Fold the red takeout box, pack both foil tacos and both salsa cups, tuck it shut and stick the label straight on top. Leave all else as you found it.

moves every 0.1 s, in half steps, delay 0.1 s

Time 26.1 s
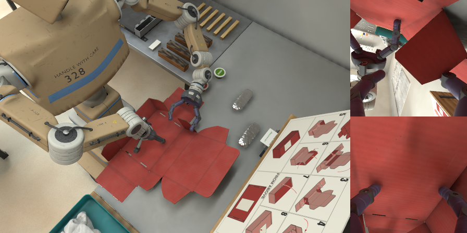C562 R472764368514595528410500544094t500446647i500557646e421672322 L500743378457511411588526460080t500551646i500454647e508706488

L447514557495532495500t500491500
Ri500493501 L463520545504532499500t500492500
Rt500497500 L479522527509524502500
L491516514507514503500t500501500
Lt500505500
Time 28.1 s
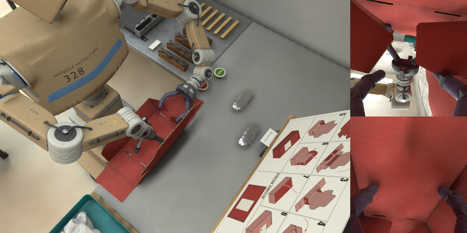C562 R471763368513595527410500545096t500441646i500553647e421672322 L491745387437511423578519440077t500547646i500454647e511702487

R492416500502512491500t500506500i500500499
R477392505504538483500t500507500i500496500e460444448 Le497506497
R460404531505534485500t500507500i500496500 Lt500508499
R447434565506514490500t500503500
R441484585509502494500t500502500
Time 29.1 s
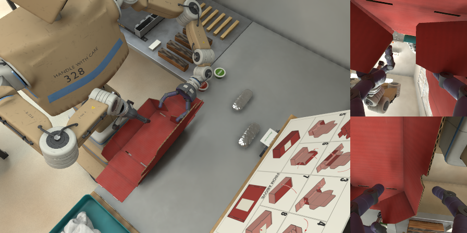C562 R462753386531590531420507560075t500452646i500544647e418672318 L491745387438511422578520441077t500548646i500454647e511703488

R557478454t500501500e488478482 L485518516502494498500t500506499
R526486478i500502500e494490491 L490524512490498482500t500508499i500498500
Ri500500499 L497526507487502480500t500509499
L498526502491502486500
L500522500499500494500
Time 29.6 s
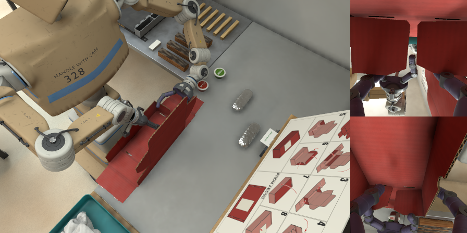C562 R469750380532589532420507560078t500453646i500548646e417669316 L488748389440511421580502440079t500549646i500452647e509704490

Ri500498500 L502518502t500508500
Ri500498500
Ri500497500
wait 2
R500498498 Lt500507499
R499500496
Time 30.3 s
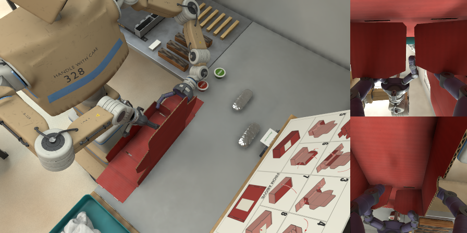C562 R469750380532589533420507560077t500453646i500547646e417669316 L488748389440511421580501440080t500549646i500452647e509704490

Li500499500
Ri500497501
hold
hold
R459500464507498494500i500496500
R420502428512496491500
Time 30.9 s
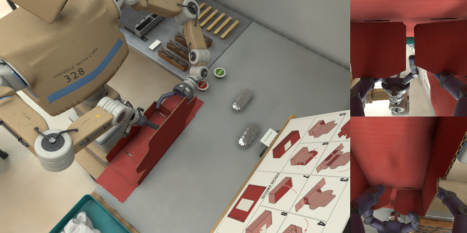C562 R467750377533588534420507560076t500453646i500546647e412670311 L489748389440511421580501440079t500548646i500452647e509704490

R399506397518496488500i500498500
R397512377520498487500i500501500 Li500499500
R404520372516498488500i500502500e313516433
R416524379512498489500e343504467
R436522397504498491500
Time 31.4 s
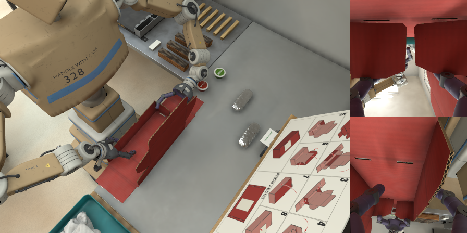C562 R442754346542578546420508559075t500453646i500545647e368675290 L488748389440512421580501440081t500549646i500451647e509704490

R461518416498500490500
R516510441497500497500
R562504468
R584502502500500508500
R578504530499502513500 Li500501500
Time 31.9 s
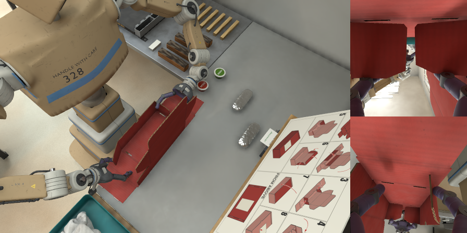C562 R447758333543578547420509559077t500453646i500547647e369676291 L488748389440512421580501440081t500549646i500451647e509703490

R568506546494502520500
R555506555491502525500
R539504565489502523500e600484537
R526502570490500521500
R506502564493500516500
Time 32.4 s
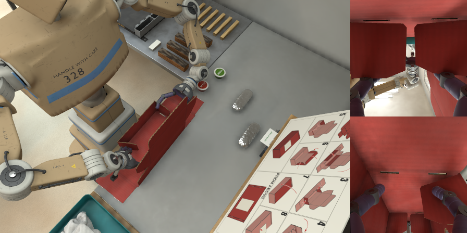C562 R460760348526587541419497559076t500453646i500545647e396674299 L488748389440511421580501440080t500549646i500452646e509704490

R491502551495500513500
R489500531 Lt500506500
R493498508
R486490466500500492500
R472484428502502481500i500503499 L503518503505498503500
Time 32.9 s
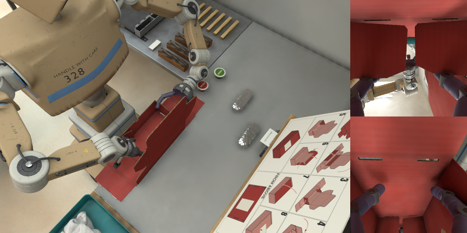C562 R458760352523589539420495559074t500453646i500544647e398674300 L489748389440511421580501440080t500548646i500451646e509704490

R447488401506500482500 Lt500507499
R430496389510500488500
R438498389510500492500
R458498395507500494500i500500501
R504498417e498490498
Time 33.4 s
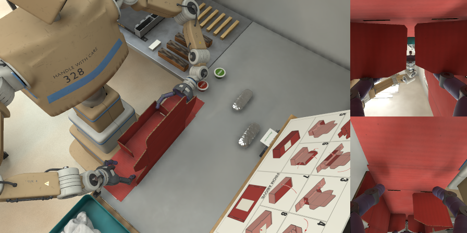C562 R444758324533583545420500559077t500453646i500547646e372673291 L488748389440511421580501440079t500548646i500452647e509704490

R546498447502500500500e549494508 Li500501501
R554498494504500499500i500499500
R531500536505500497500
R494500563505500495500
R466500575505502495500
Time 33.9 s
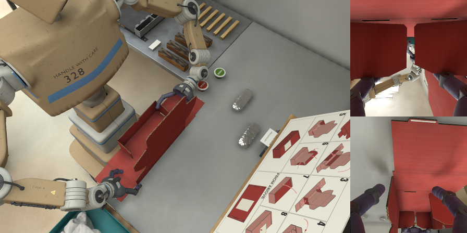C562 R452758324535580548419500559076t500453646i500546647e378674292 L488748389440511421580501440078t500548646i500453647e509704490

R473500582 Lt500508500
R500502582498500500500 Li500500499
R523502577488498503500 L503518505504498501500i500499499
R536504568480500504500 L503518505502498500500t500499500i500504499
R544504558478500503500 Lt500496500i500505500
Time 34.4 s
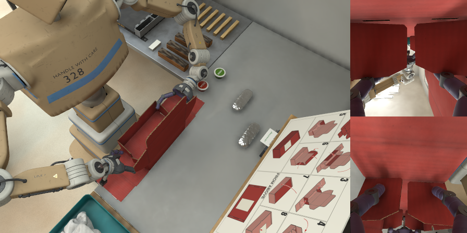C562 R452760344535584542420503560076t500453646i500546647e383677294 L488748389440512420580500440077t500548646i500455647e509704490

R549504546478500501500t500501499e585490534 L503518503t500496500
R550502530479500498500 L503518503t500498500i500502500
R540502514483502496500 L505516503t500499500i500505500
R523500503 Lt500497500i500508500
Rt500499500i500502500 Lt500499500i500506500
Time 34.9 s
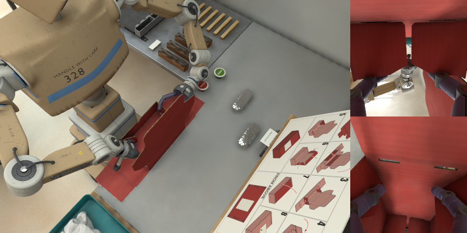C562 R463761350536589529420513559074t500455645i500545647e398675300 L489748388441511420580500440063t500539646i500459647e509704489

Li500504500
Li500502500
R493498497t500498501 Lt500502500i500501500
R467492483506500507500
R439486464513502513500 Li500501500
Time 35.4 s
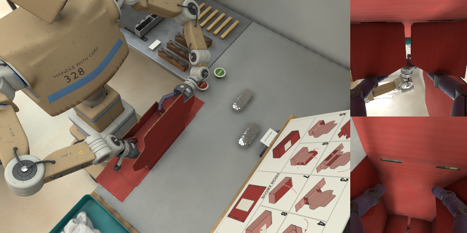C562 R461761349535589530420511559076t500453646i500546647e396675299 L489748388441511420580500440062t500538646i500459647e509704489

R427484447515502511500t500499500 L499516504
R420488436510500508500t500505500i500495500
R412492436506500507500t500511500i500488500 Lt500503500
R407496441502500508500t500511500 Li500501500
R397498449497500507500t500501500i500497500e406480484
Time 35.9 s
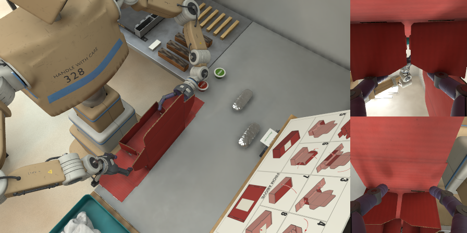C562 R438758333528589536421501561059t500462647i500537647e372672291 L489748388441511420580500440063t500539646i500459647e509704489

R392502458495500507500t500505499i500492499
R393504462493498506500t500502499i500497499
R402504466493498506500t500506499i500493499
R415504470493500506500t500501500i500501500
R436502477495500505500
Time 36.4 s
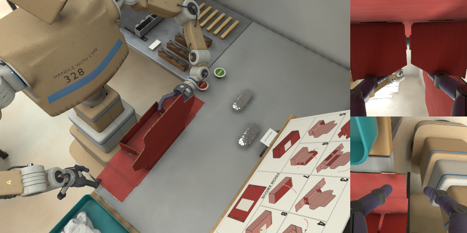C562 R411759322524592531421501561048t500467646i500531646e347669291 L489748388441512420580500440063t500539646i500459647e509704489

R462500488i500503501
hold
hold
hold
R500498502
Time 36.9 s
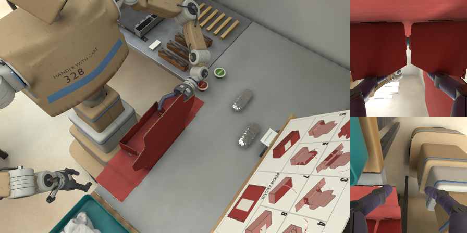C562 R406760321523593530421500561052t500466646i500534647e343669292 L489748388441512420580500440063t500539646i500459647e509704489

hold
R501498504
hold
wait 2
R500536502
R503570505
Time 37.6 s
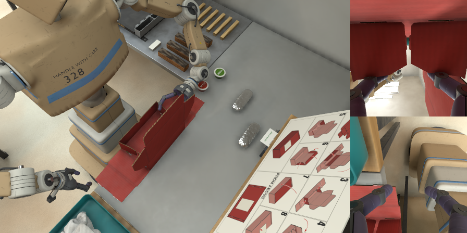C562 R407763321523593530421500561052t500466646i500534647e345670291 L489748388441512420580500440063t500539646i500459647e509704489

R509556514
R513522520e526508496
R510476516
R507438511
R509418514498492498500
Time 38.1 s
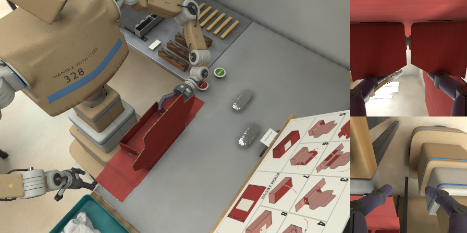C562 R409764324523593530421500561052t500466646i500534647e348671291 L489748388441512420580500440063t500539646i500459647e509704489

R515412521497482495500
R525414529494470491500
R534420533491456488500t500499501
R545430537488446484500t500498501
R554438541486440483500t500497501e567456495
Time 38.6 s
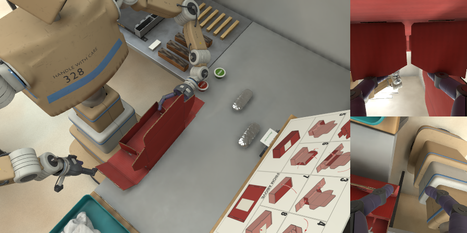C562 R416743331523593529407513533050t500468646i500534647e353661290 L489748388441512420580500440063t500539646i500459646e509704489

R563450543485434481500e580460501
R572460546485430479500t500496501e587468505
R578472546486428474500t500495501e584482508
R576484547488428472500t500496500e576488512
R569494542484430475500
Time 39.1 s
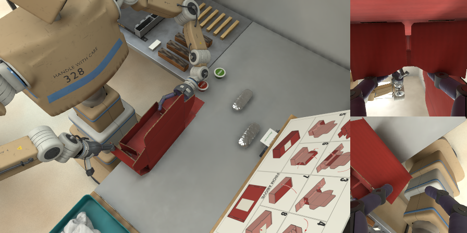C562 R435734342523592532411533469052t500465647i500534647e375654292 L489748388441512420580500440063t500539646i500459646e509704489

R559504534481436480500
R549518528482442482500
R542532523486452485500t500504500i500496500
R531540520490468494500t500504499i500494499
R520544518492484502500t500509498i500487497
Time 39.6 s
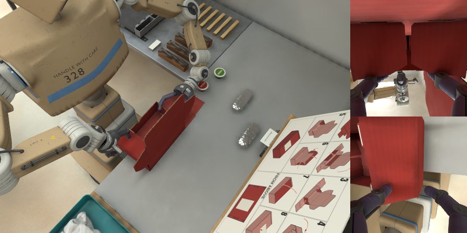C562 R448740349521593530441536427048t500467646i500531647e393656298 L489748388441512420580500440063t500539646i500459646e509704489

R509540512489494507500t500514497i500480495
R501534504486500509500t500511498i500487497
R500530502482502512500t500505500i500496500
R501530504480500513500t500502501i500502503
R501534506481500515500t500501501i500505505
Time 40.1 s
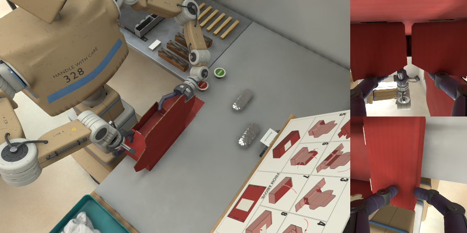C562 R449748350511598517441521422025t500476644i500518643e405657305 L489748388441512420580500440064t500540646i500459646e509704489

R501530506483502514500t500496502i500507504
R498522502483502514500t500498501i500499500
R496520499484500512500t500502500i500493498
R495518495486500509500t500505499i500494498
R493516495489502507500t500505499
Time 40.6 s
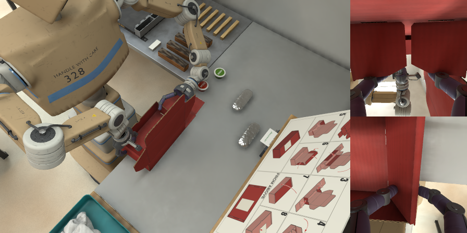C562 R449755351500600503440503420026t500476645i500519644e416658315 L490748388441511420580500440064t500540646i500459646e509704489

R493516495491502506500i500497500
R495514495493500506500t500504500i500496500
R494506493495500503500t500505499i500494499
R492502493t500506499i500493498
Rt500507499i500492498
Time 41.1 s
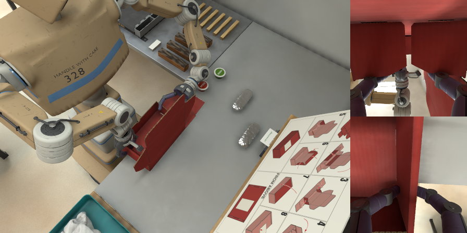C562 R448757349496600498440496420017t500480645i500513644e419659318 L490748388441511420580500440064t500540646i500459646e509704489

Rt500508498i500493498
Rt500509498i500492498
Rt500509497i500491497
Rt500509497i500489496
Rt500509497i500488495
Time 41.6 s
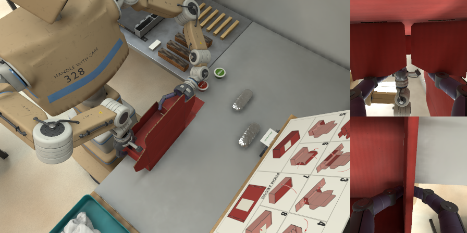C562 R448758349496600498440496420006t500487644i500509643e419660318 L490748388441511420580500440064t500540646i500459646e509704489

R500496502502500500500t500508497i500486494
R500494502507500494500t500508497i500485494
R500490502512500489500t500510497i500483493
R498490502514500489500t500510496i500481492
R500492502512500491500t500512495i500480491
